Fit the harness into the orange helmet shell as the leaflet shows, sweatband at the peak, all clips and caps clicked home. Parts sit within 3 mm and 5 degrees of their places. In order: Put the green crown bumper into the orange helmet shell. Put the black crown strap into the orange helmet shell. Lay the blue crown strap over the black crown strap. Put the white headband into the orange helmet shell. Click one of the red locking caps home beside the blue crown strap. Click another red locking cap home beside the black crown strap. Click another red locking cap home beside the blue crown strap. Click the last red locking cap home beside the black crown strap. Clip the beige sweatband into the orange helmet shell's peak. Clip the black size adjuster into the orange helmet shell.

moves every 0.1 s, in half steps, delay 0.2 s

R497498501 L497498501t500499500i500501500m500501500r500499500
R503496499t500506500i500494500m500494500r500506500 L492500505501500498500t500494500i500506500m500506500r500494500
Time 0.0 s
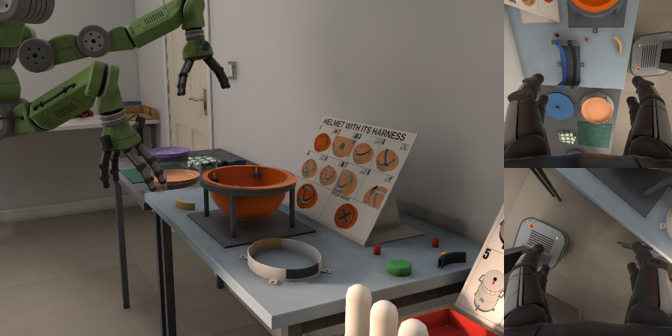C513 R430580564517597518587493450126t518426647i518574647m482574647r482426647e351543581 L464533677514599494409510460126t518574647i518426647m482426647r482574647e384496668

R510490495t500512500i500489500m500489500r500511500 L483504513505502496500t500488500i500512500m500512500r500488500
R526482488i500489500m500489500r500511500 L467512527509504489500t500489500i500512500m500512500r500488500
R542472481t500509499i500489499m500489499r500511499 L452518541516508481500t500491500i500511500m500511500r500489500
R559462484499498495500t500506500i500489500m500489500r500511500 L438526553522510478500t500494500i500511500m500511500r500489500
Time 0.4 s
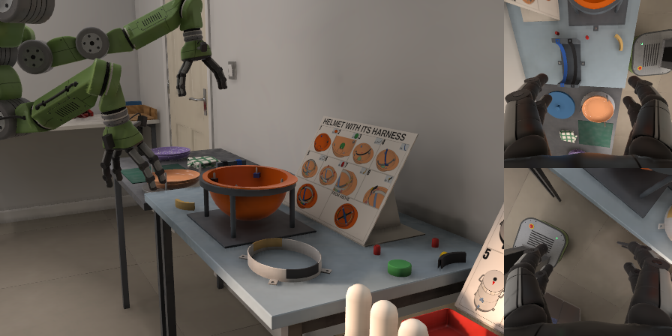C513 R432579563517597518587494450115t518435647i518565647m482565647r482435647e352543581 L463533679516599496409513461115t518565647i518435647m482435647r482565647e382497668

R569456490497494486500t500505500i500489500m500489500r500511500 L428530562526510476500t500495500i500511500m500511500r500489500
R576458506493490477500t500506500i500488500m500488500r500512500 L422532568526510476500t500495500i500511500m500511500r500489500
R578460521490486470500t500507500i500489500m500489500r500511500 L421532569529510475500t500493500i500511500m500511500r500489500
R578462533488484465500t500508500i500489500m500489500r500511500 L420534571531510476500t500492500i500511500m500511500r500489500
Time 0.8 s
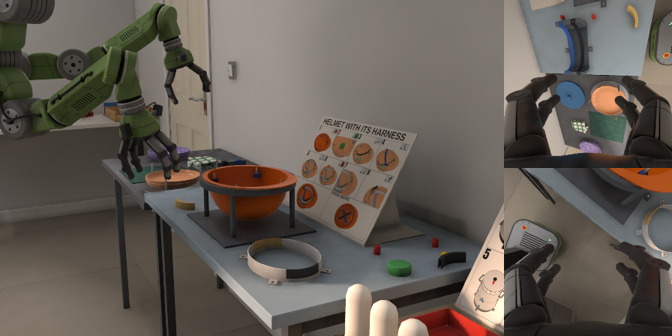C513 R445571560522596517587488453094t518443647i518553647m482553647r482447647e364542576 L451539690532594510411533470093t518557647i518448647m482448647r482552647e366512668

R579462540486482461500t500508500i500488500m500488500r500512500 L423534570531510476500t500492500i500511500m500511500r500489500
R578464545484482457500t500508500i500490500m500490500r500510500e505512499 L423534570531508476500t500491500i500512500m500512500r500488500e388562481
R578464545484482457500t500509500i500495500m500495500r500505500 L423534570531508476500t500491500i500512500m500512500r500488500
R576466544483482459500t500509500i500496500m500496500r500504500 L426532565530508478500t500491500i500512500m500512500r500488500
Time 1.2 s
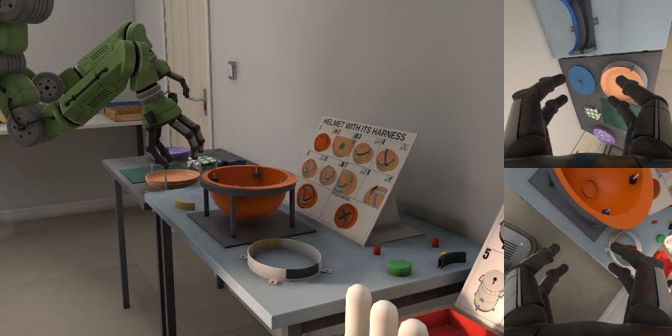C513 R462564567542590512587464465071t518452647i518539647m482539647r482461647e370546573 L436545705549583525417553486071t518548647i518460647m482460647r482540647e345529667

R577464542481484458500t500510500i500498500m500498500r500502500 L433530558528506480500t500490500i500512500m500512500r500488500
R576468541480486460500t500507499i500486497m500486497r500514497 L447524545524504484500t500488500i500506500m500506500r500494500
R566472537482488464500t500502500i500499500m500499500r500501500 L465516531516502489500t500488500i500505500m500505500r500495500
R551478528486490473500t500501500 L481508516509500493500t500488500
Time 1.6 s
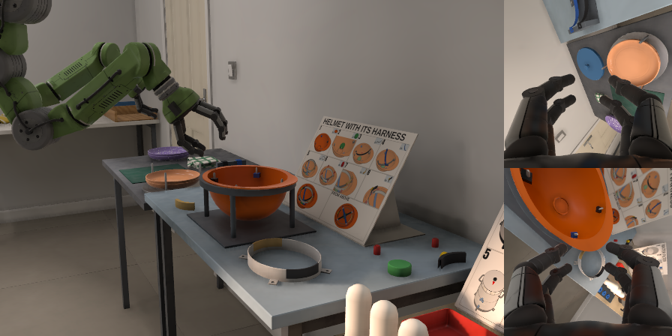C513 R479557575564576507576438482055t518464647i518534647m482534647r482466647e372548573 L422551718562569537425567502046t518536647i518474647m482474647r482526647e324539661

R533484520491494480500 L491504507504500498500t500492498i500514496m500514496r500486496
R517490510496496488500 Lt500498500i500501500m500501500r500499500
Lt500499500i500499500m500499500r500501500
hold
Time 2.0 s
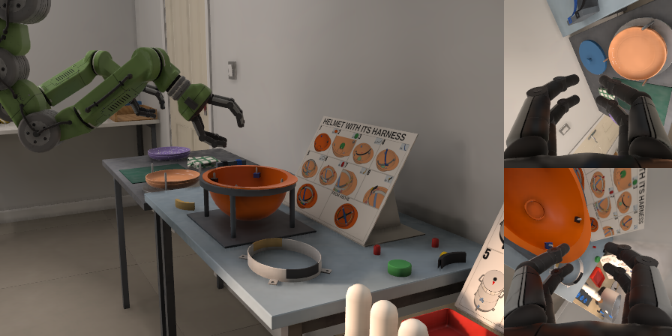C513 R489553581576565504566425492051t518466647i518533647m482533647r482467647e375549574 L419553721565564541428569506025t518523646i518482645m482482645r482518645e317542658

hold
L498498499t500499500
L498498499
hold
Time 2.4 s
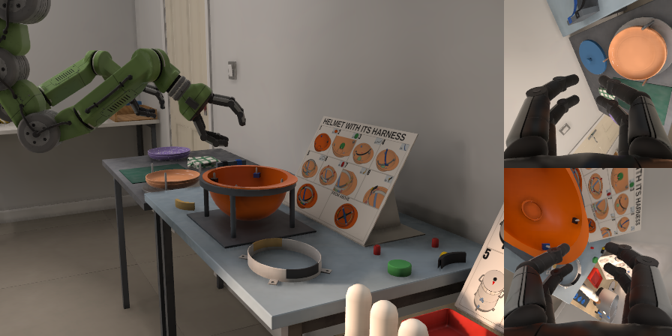C513 R489552581576564505564424493052t518466647i518533647m482533647r482467647e375550574 L419552721565564541428569506028t518522647i518478646m482478646r482522646e317542658

R497498498 L497496498
hold
hold
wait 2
R498500499 L497502501
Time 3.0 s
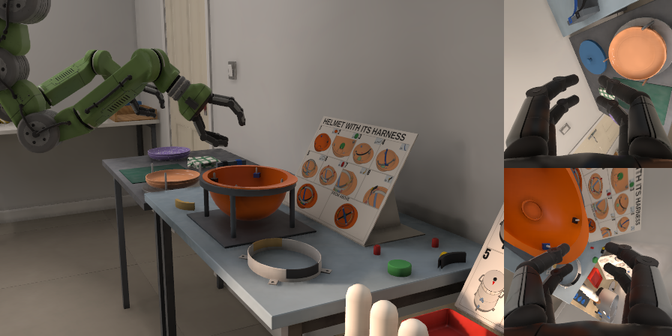C513 R489552581576564505564424493052t518466647i518533647m482533647r482467647e374550574 L419552721565564541428569506028t518522647i518478646m482478646r482522646e317542658

R498510499e500512500 L497510501e500508500
R498524499e500526500 L498524499e500524500
R497534501e502538501 L497534498e500536500
R497530501e500534500 L498530499e500532500
R498516499498500499500e500520500 L498516499e500518500
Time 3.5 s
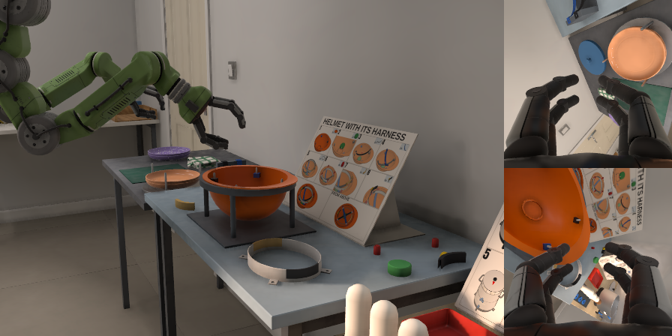C513 R489555581577564505564424493052t518466647i518533647m482533647r482467647e374552574 L419555721565564541428569506028t518522647i518478646m482478646r482522646e317544658

L498504499
hold
R496500500
hold
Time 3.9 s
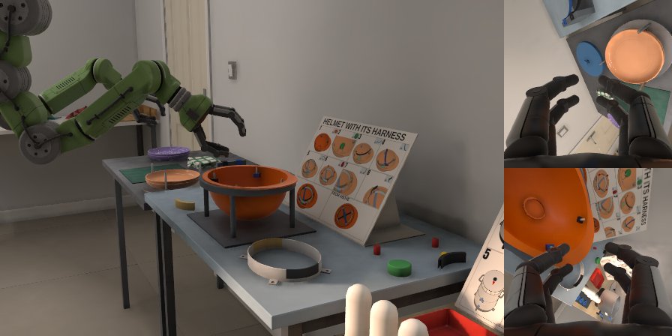C513 R490559581577564504564424493052t518466647i518533647m482533647r482467647e374557574 L419559721565564541428569506028t518522647i518478646m482478646r482522646e317548658

hold
B502497499
B507490497
B514480495
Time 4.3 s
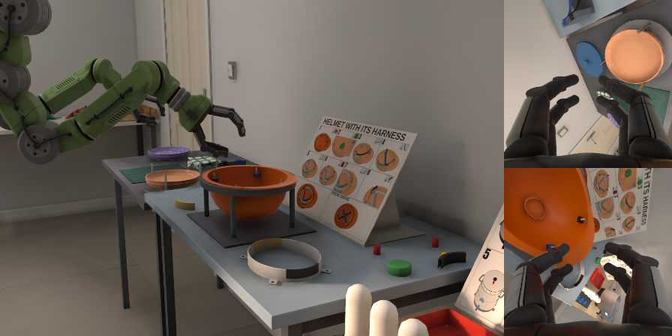C513 R489559581577564504564424493052t518466647i518533647m482533647r482467647e374557574 L419559721565564541428569506028t518522647i518478646m482478646r482522646e317548658

B521472493
B526464491
B531457490
B535450488
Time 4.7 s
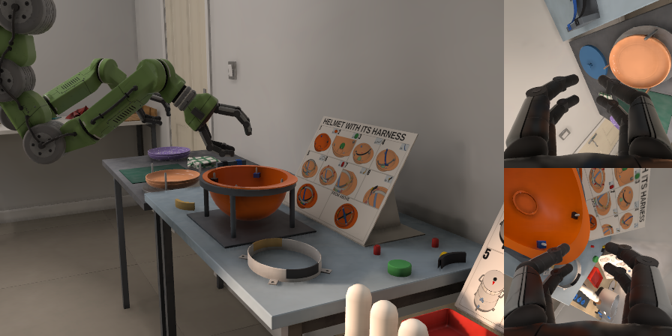C513 R495558576577564503564423493052t518466647i518533647m482533647r482467647e382557570 L426559717566564540429570507028t518522647i518478646m482478646r482522646e326548655

B538446487
B540443486
B541442486
B541441485
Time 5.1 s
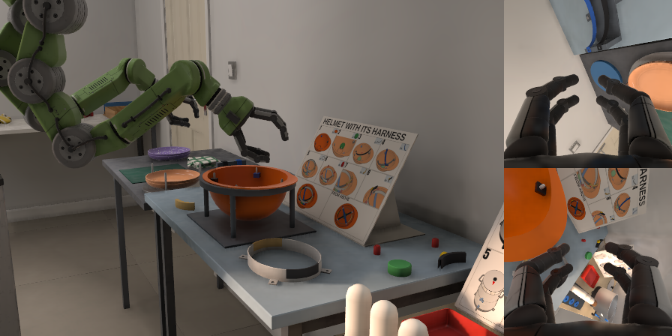C513 R518559561577564501564424490052t518466647i518533647m482533647r482467647e402557559 L453559704567564538428569510028t518522647i518478646m482478646r482522646e349548645

B540442486
B539445487
B536450488
B532456488
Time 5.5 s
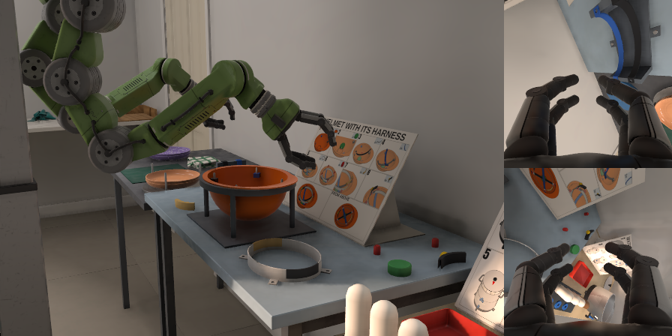C513 R543559541577564498563424488052t518466647i518533647m482533647r482467647e427557544 L484559687568564535429569513028t518522647i518478646m482478646r482522646e378548633

B527462490
B522470492
B516478495
B509487497
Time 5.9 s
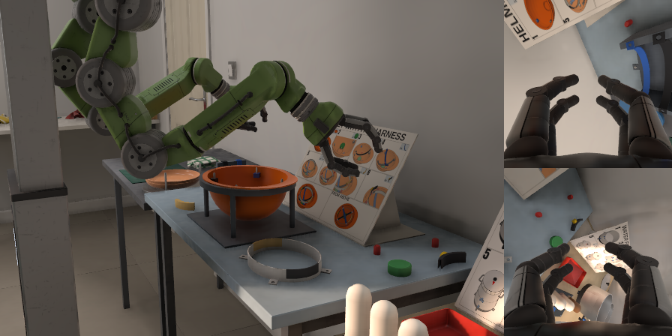C513 R562560525576564495563424486052t518466647i518533647m482533647r482467647e446557532 L509559673569564533429569515028t518522647i518478646m482478646r482522646e400548622

hold
hold
hold
hold
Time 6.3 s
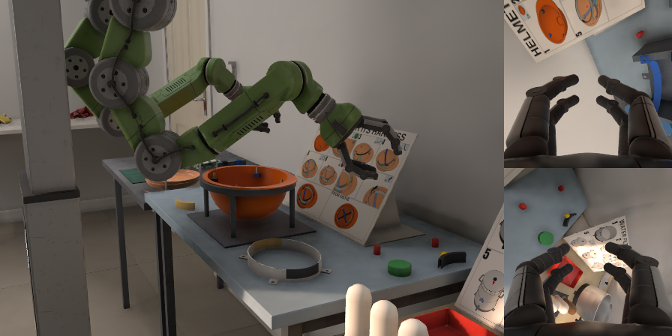C513 R569560519576564495563424485052t518466647i518533647m482533647r482467647e452557528 L517559668570564532429569516028t518522647i518478646m482478646r482522646e407548618

hold
hold
hold
hold
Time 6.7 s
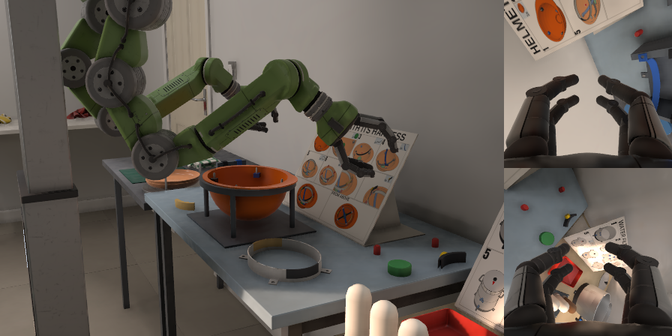C513 R567559520577564494563423485052t518466647i518533647m482533647r482467647e453557528 L515559669570564532430569516028t518522647i518478646m482478646r482522646e407548619

hold
L495498501
hold
R500506500492494505500
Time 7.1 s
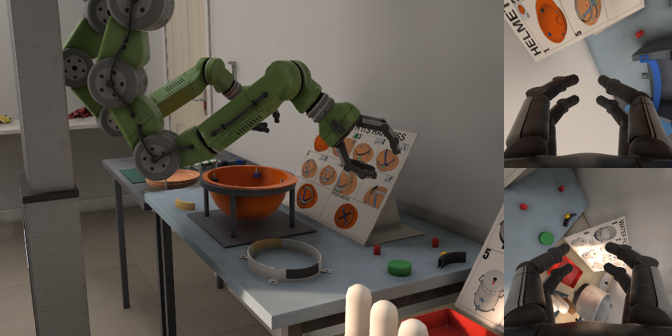C513 R568559520577564495563424485052t518466647i518533647m482533647r482467647e453557528 L516559668570564532429569516028t518522647i518478646m482478646r482522646e407548618

R505516499484484511500
R508532498470470519500
R512546496457456528500
R515556498450444533500
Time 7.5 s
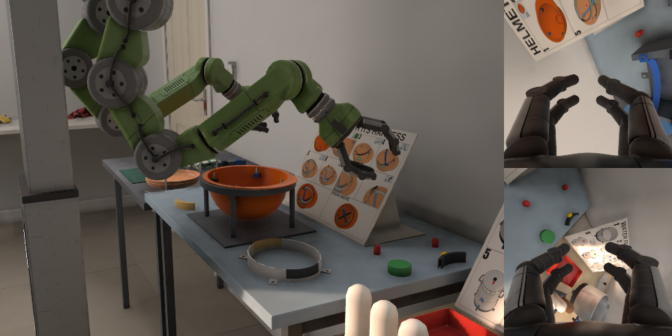C513 R568561520575566495566425492052t518466647i518533647m482533647r482467647e454556528 L516559668570564532429569516028t518522647i518478646m482478646r482522646e407548619

R515560498451436536500
R515562498452432537500
R516560496457428537500
R515562498461426537500
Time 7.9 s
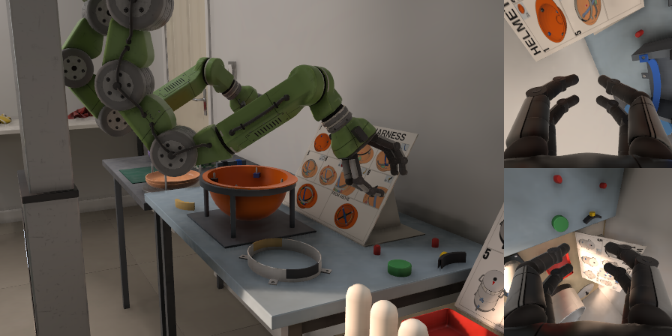C513 R571572520560580496574446540052t518466647i518534647m482534647r482467647e463554527 L516559668570564532429569516028t518522647i518478646m482478646r482522646e407548619

R515562498467424536500
R517562499469422535500
R518562497474420536500
R517562499479418534500
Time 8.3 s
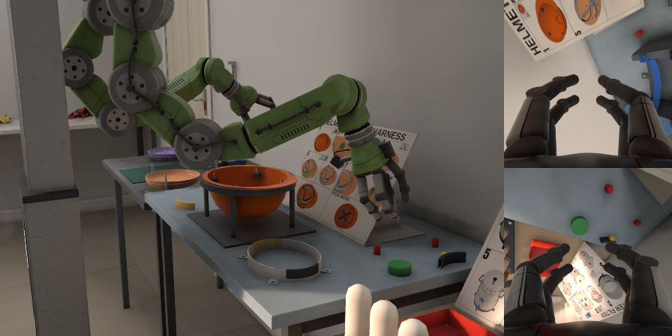C513 R574586519539592498550481584052t518466647i518534647m482534647r482467647e476550526 L516559668570564532429569516028t518522647i518478646m482478646r482522646e407548618

R515562498485416533500
R514560497490422532500
R514556497495430527500
R510542499498448520500
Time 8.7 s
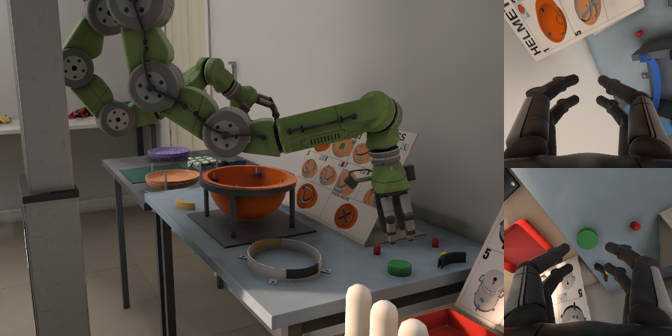C513 R578600519516599499497501600052t518466647i518534647m482534647r482467647e491544525 L516559668570564532429569516028t518522647i518478646m482478646r482522646e407548618

R502526501500470512500
R497512501501486503500
R497502501500496500500
R497498501
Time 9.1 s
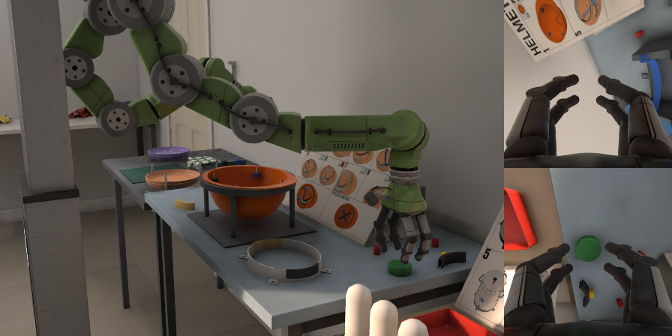C513 R580609518500600500460500592052t518466647i518534647m482534647r482467647e503537524 L516559668570564532429569516028t518522647i518478646m482478646r482522646e407548618

hold
hold
hold
hold
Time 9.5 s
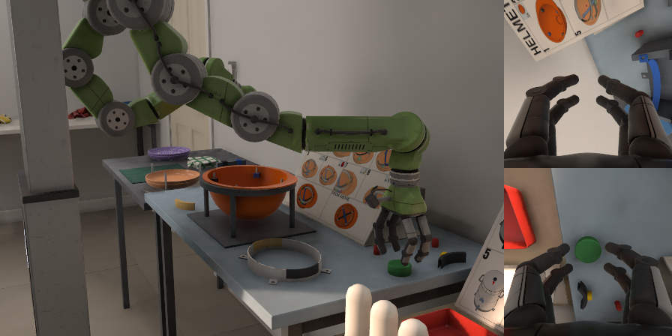C513 R579610518500600500458500591052t518466647i518534647m482534647r482467647e503537524 L516559668570564532429569516028t518522647i518478646m482478646r482522646e407548618

hold
hold
R497496501
hold
hold
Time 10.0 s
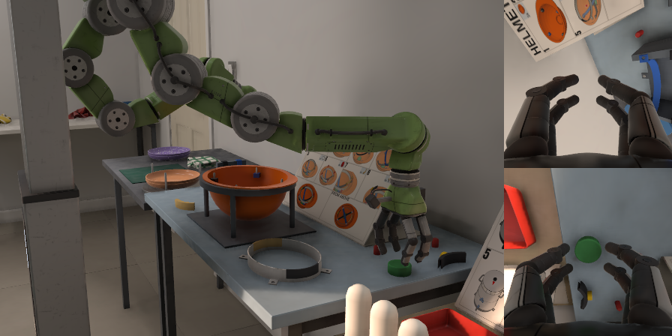C513 R580610518500600500458500591052t518466647i518534647m482534647r482467647e503537524 L516559668570564532429569516028t518522647i518478646m482478646r482522646e407548618

hold
R497504501
R497510501
R496520500
R495526501
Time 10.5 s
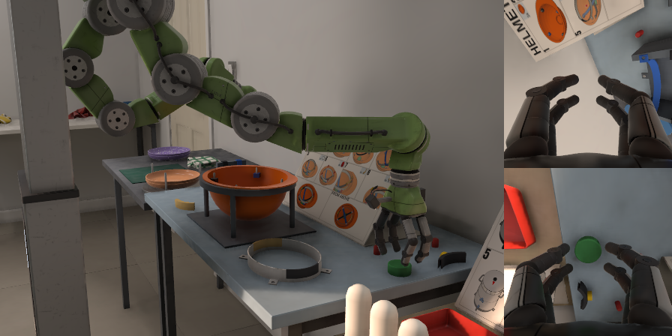C513 R580610518500600500458500591052t518466647i518534647m482534647r482467647e503537524 L516559668570564532429569516028t518522647i518478646m482478646r482522646e407548618

R497526501
R499518502
R497508501
hold
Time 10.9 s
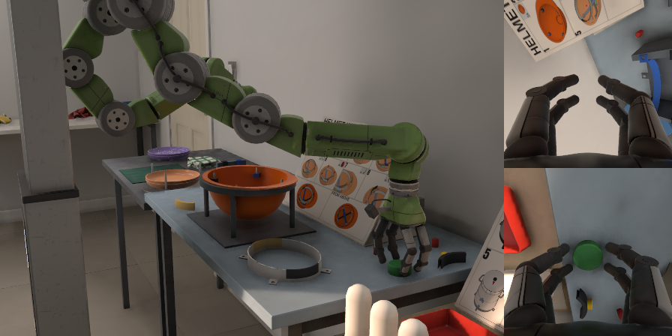C513 R580615518500600500458500591052t518466647i518534647m482534647r482467647e504537524 L516559668570564532429569516028t518522647i518478646m482478646r482522646e407548618

hold
hold
Rt500503500i500497500m500497500r500503500
Rt500505500i500495500m500495500r500505500
Rt500505500i500495500m500495500r500505500
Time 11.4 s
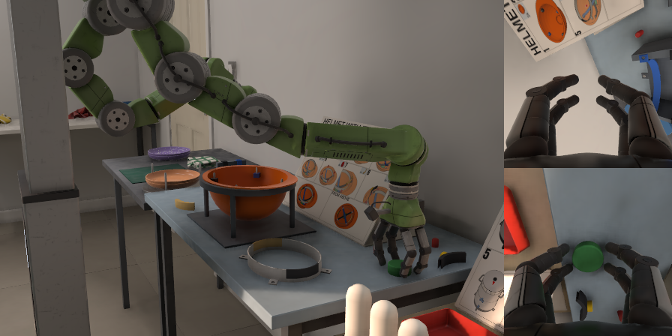C513 R579616518500600500458500591052t518466647i518534647m482533647r482467647e504537524 L516559668570564532429569516028t518522647i518478646m482478646r482522646e407548618

Rt500505500i500495500m500495500r500505500
Rt500505500i500494500m500494500r500505500
Rt500505500r500505500
Rt500505500i500495500m500495500r500505500
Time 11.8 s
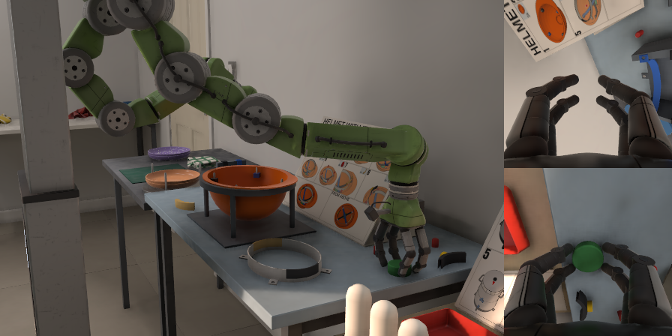C513 R579616518500600500458500591040t518472647i518528647m482528647r482472647e504537524 L516559668570564532429569516028t518522647i518478646m482478646r482522646e407548618

Rt500505500i500494500m500494500r500505500
Rt500501500i500499500m500499500r500502500
Rt500508497i500487496m500487496r500513496
Rt500517494i500475490m500475490r500525490
Rt500523490i500467484m500466484r500533484
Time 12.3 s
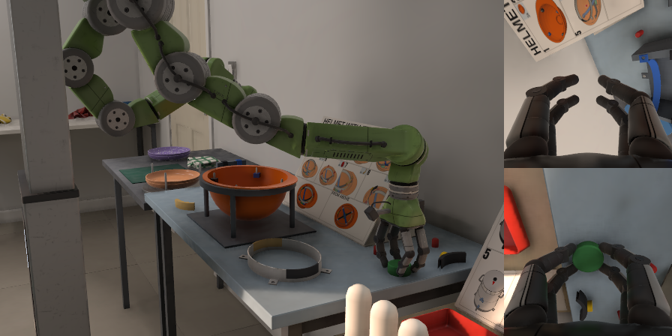C513 R579616518500600500458500591032t518476647i518524647m482524647r482476647e504537524 L516559668570564532429569516028t518522647i518478646m482478646r482522646e407548618

Rm500468485r500532485
R497490501m500469486
R496480502i500469486r500531486
R490464508499498497500
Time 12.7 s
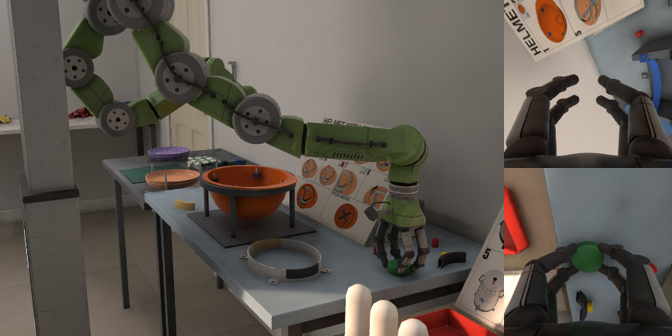C513 R579616518500600500458500591027t519478646i518522646m482521646r482478646e504537524 L516559668570564532429569516028t518522647i518478646m482478646r482522646e407548618

R480450518500496500500
R465438535500490500500
R449434553500486500500
R431436568499482502500
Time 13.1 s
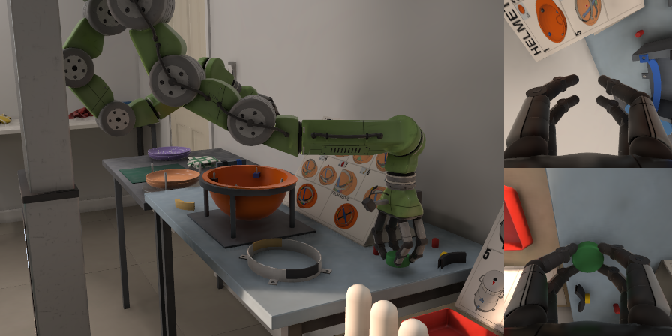C513 R578610520501600500457500590027t519479646i518522646m482521646r482478646e500539525 L516559668570564532429569516028t518522647i518478646m482478646r482522646e407548618

R422438579499480502500
R418440586501480503500
R418440586501480503500
R419442584501480503500
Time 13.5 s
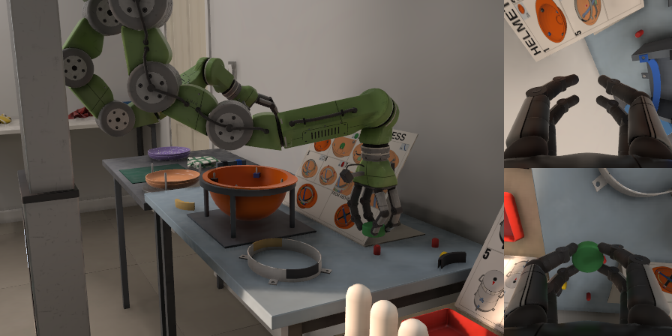C513 R566597532502600499447501585027t519479646i518522646m482521646r482478646e488542530 L516559668570564532429569516028t518522647i518478646m482478646r482522646e407548618

R419442584501478503500
R419442584501478503500
R418442586501480503500
R415450587501480503500
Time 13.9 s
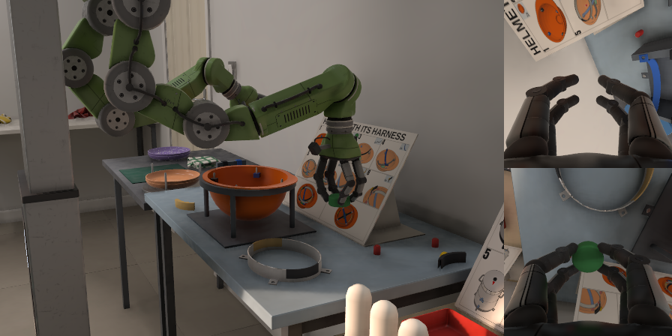C513 R549585550502600500435501576027t519479646i518522646m482521646r482478646e475541534 L516559668570564532429569516028t518522647i518478646m482478646r482522646e407548618

R415458587501480503500
R414472588501478503500
R413484590501480503500
R410494591500480504500
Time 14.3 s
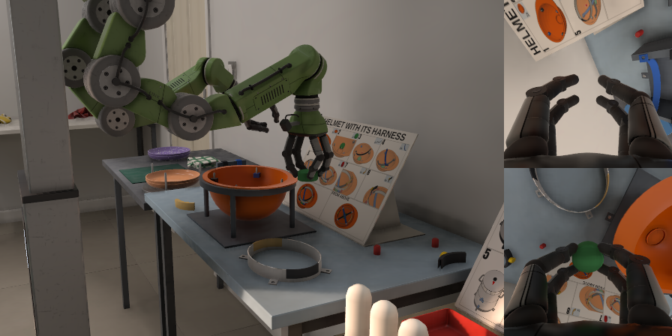C513 R533575567502600500425502566027t519479646i518522646m482521646r482478646e465537537 L516559668570564532429569516028t518522647i518478646m482478646r482522646e407548618

R410498591501480503500e476482509 Le500502500
R410506591501480503500e481488512
R413512590502480501500e486496515
R426528577502482501500e491510515
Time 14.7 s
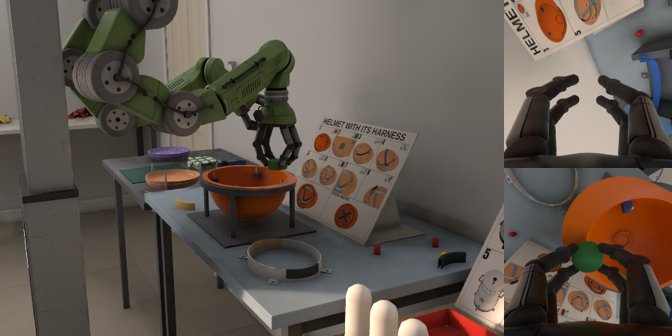C513 R515573585501600499417501555027t519479646i518522646m482521646r482478646e459535539 L516559668570564532429569516028t518522647i518478646m482478646r482522646e407548619

R440544562502486501500
R457568540502490501500
R477584523502494501500
R490594508
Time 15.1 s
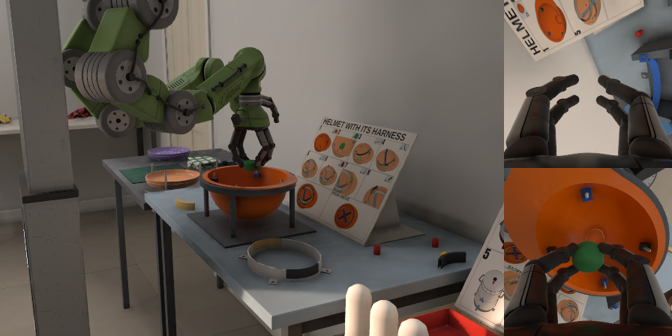C513 R500578601501600499410501545027t519479646i518522646m482521646r482478646e457536541 L516559668570564532429569516028t518522647i518478646m482478646r482522646e407549619

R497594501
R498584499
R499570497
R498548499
